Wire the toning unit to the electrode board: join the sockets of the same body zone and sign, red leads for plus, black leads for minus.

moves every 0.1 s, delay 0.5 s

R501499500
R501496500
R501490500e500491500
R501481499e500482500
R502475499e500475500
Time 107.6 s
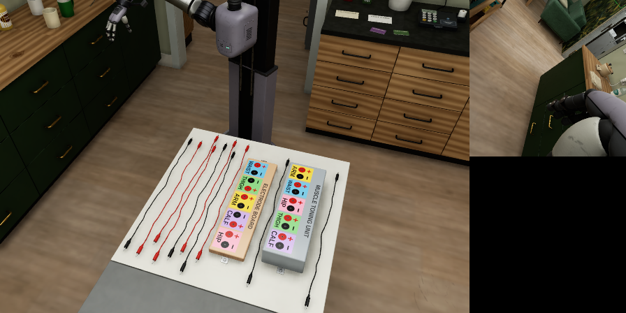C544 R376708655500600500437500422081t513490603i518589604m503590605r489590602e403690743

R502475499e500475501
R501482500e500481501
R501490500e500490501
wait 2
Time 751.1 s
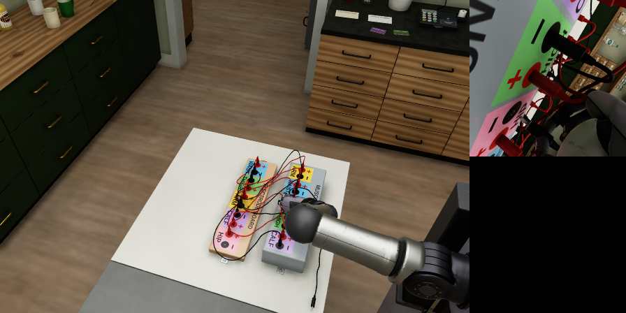C544 R546767478506544590401512501000t515530590i515547592m505538553r492536547e539691394

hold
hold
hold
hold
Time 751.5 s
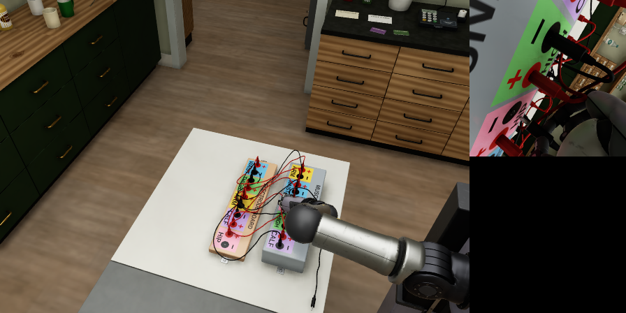C544 R546767478506544590401512501000t515530590i515547592m505538553r492536547e539691394

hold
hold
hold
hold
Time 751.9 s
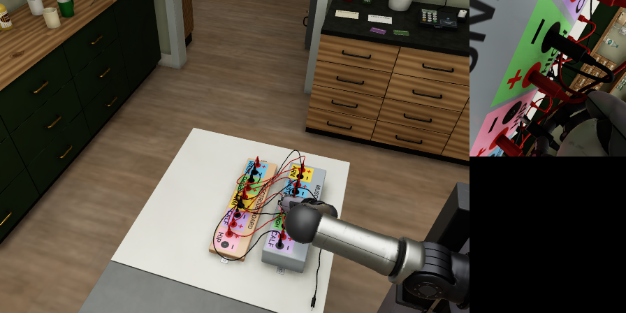C544 R546767478506544590401512501000t515530590i515547592m505538553r492536547e539691394

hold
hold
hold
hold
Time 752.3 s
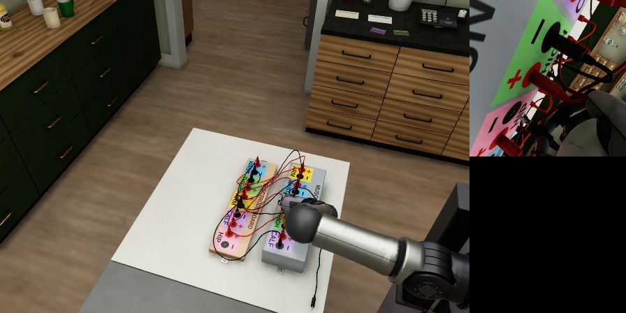C544 R546767478506544590401512501000t515530590i515547592m505538553r492536547e539691394

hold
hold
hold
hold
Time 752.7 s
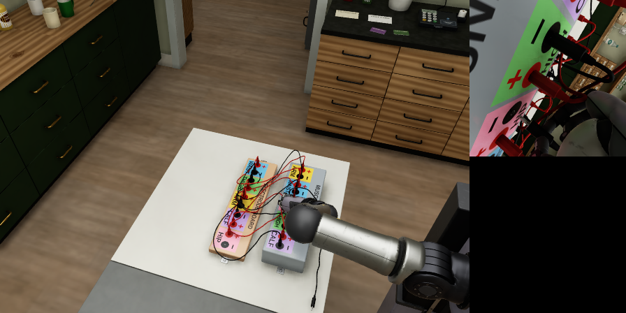C544 R546767478506544590401512501000t515530590i515547592m505538553r492536547e539691394

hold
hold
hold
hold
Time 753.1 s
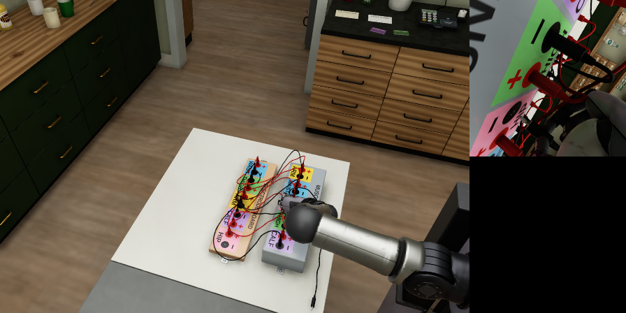C544 R546767478506544590401512501000t515530590i515547592m505538553r492536547e539691394

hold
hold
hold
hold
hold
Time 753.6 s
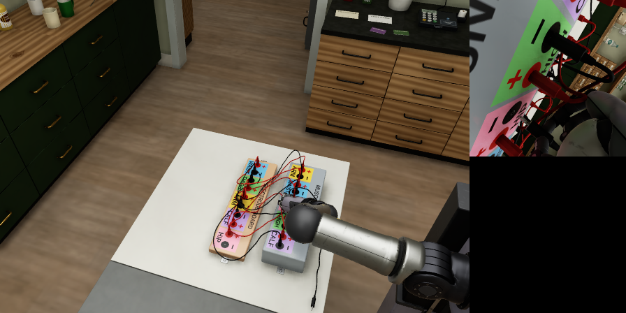C544 R546767478506544590401512501000t515530590i515547592m505538553r492536547e539691394

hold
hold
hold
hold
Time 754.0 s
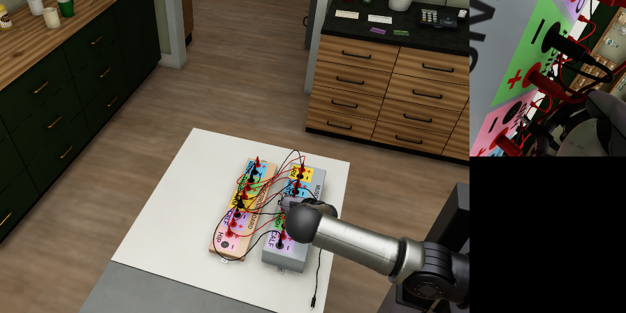C544 R546767478506544590401512501000t515530590i515547592m505538553r492536547e539691394

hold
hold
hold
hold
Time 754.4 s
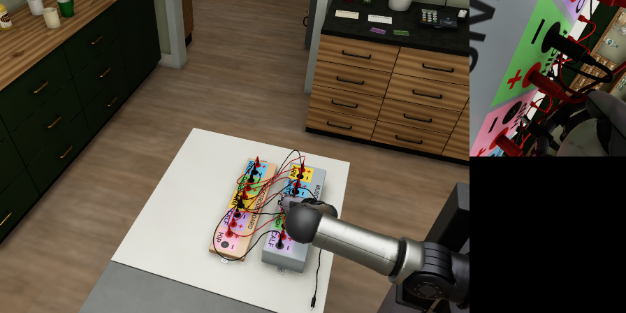C544 R546767478506544590401512501000t515530590i515547592m505538553r492536547e539691394

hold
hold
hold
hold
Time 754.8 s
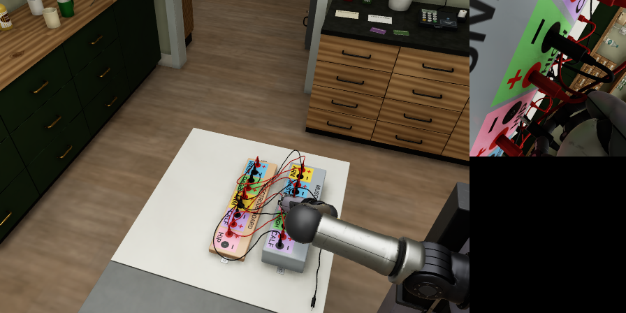C544 R546767478506544590401512501000t515530590i515547592m505538553r492536547e539691394

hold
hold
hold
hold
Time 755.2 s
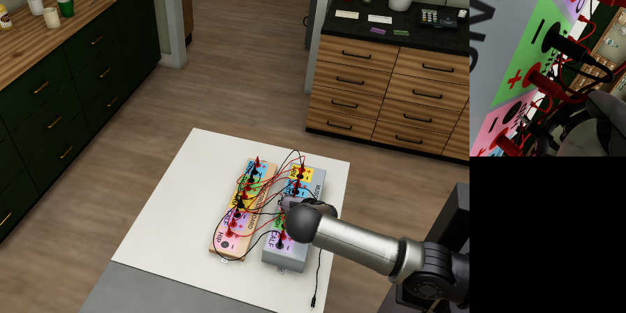C544 R546767478506544590401512501000t515530590i515547592m505538553r492536547e539691394

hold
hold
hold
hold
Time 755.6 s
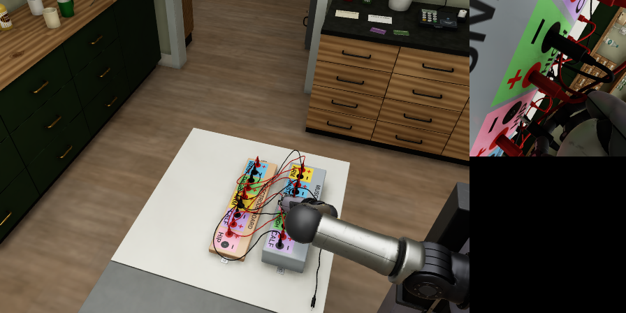C544 R546767478506544590401512501000t515530590i515547592m505538553r492536547e539691394

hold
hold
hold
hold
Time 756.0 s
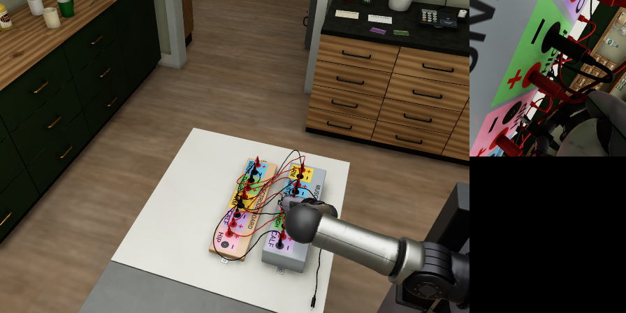C544 R546767478506544590401512501000t515530590i515547592m505538553r492536547e539691394

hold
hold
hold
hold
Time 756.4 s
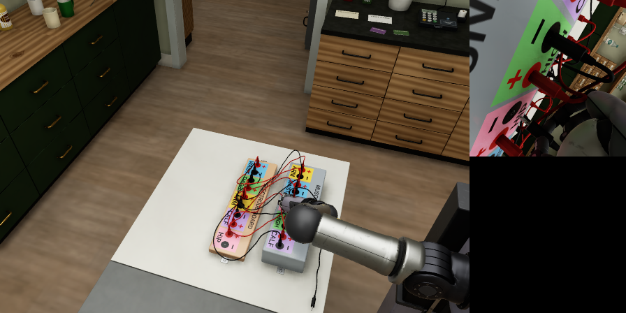C544 R546767478506544590401512501000t515530590i515547592m505538553r492536547e539691394

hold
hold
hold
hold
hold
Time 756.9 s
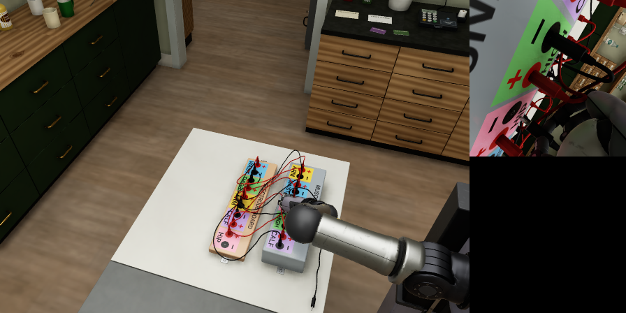C544 R546767478506544590401512501000t515530590i515547592m505538553r492536547e539691394

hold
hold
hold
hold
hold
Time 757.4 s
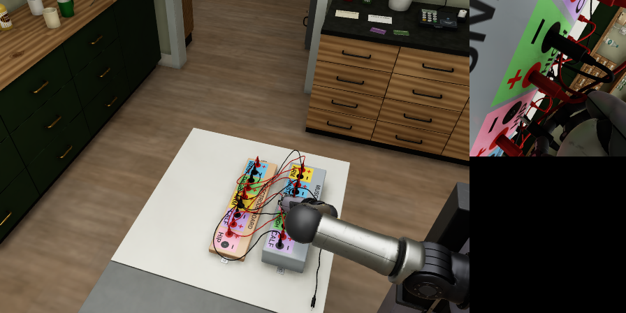C544 R546767478506544590401512501000t515530590i515547592m505538553r492536547e539691394

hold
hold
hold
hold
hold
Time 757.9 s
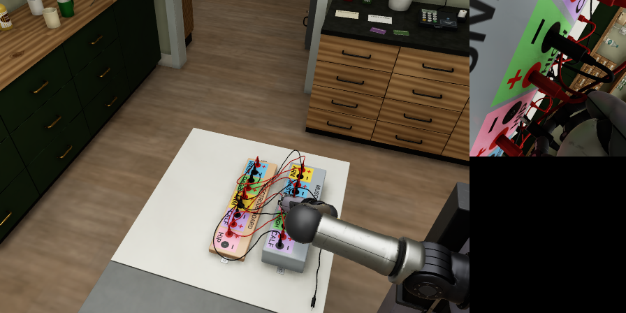C544 R546767478506544590401512501000t515530590i515547592m505538553r492536547e539691394

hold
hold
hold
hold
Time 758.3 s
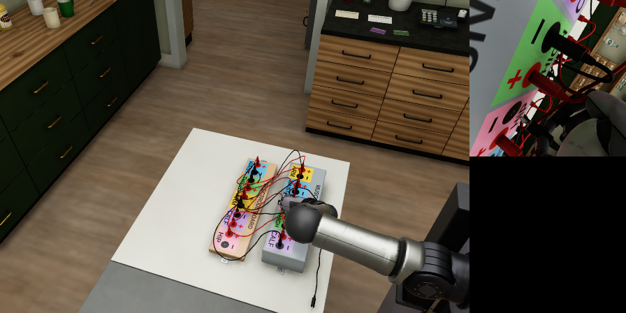C544 R546767478506544590401512501000t515530590i515547592m505538553r492536547e539691394

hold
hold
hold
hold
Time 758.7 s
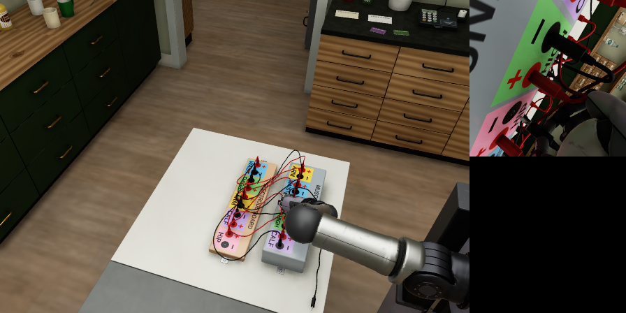C544 R546767478506544590401512501000t515530590i515547592m505538553r492536547e539691394

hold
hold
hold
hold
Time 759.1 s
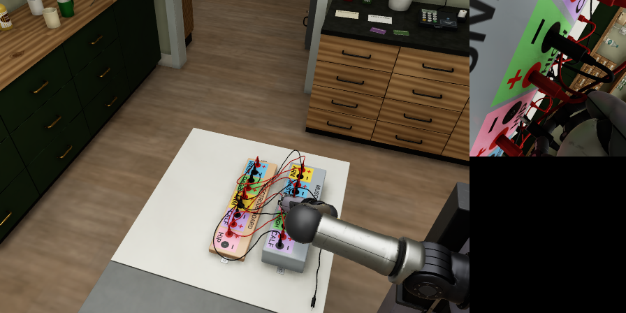C544 R546767478506544590401512501000t515530590i515547592m505538553r492536547e539691394

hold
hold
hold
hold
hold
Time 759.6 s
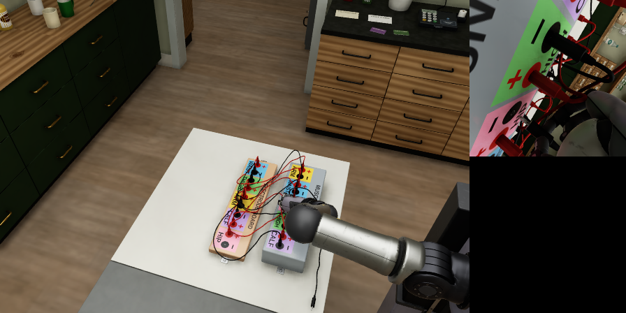C544 R546767478506544590401512501000t515530590i515547592m505538553r492536547e539691394

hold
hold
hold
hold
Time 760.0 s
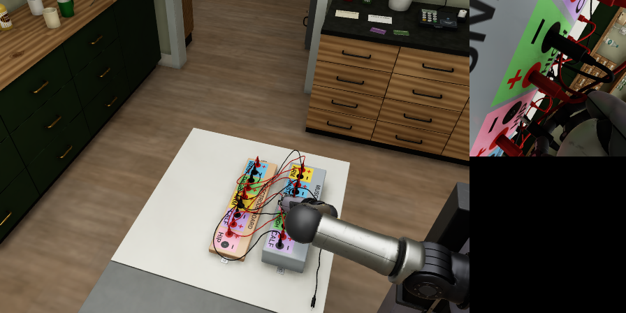C544 R546767478506544590401512501000t515530590i515547592m505538553r492536547e539691394

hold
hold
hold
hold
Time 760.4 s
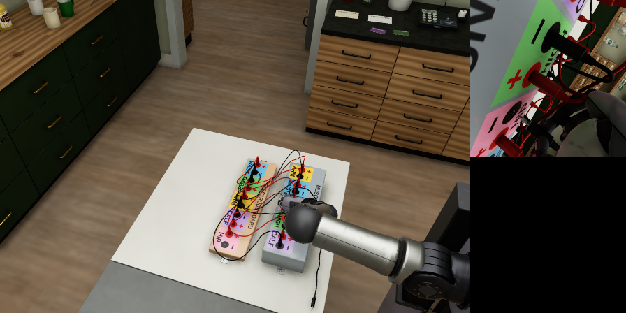C544 R546767478506544590401512501000t515530590i515547592m505538553r492536547e539691394

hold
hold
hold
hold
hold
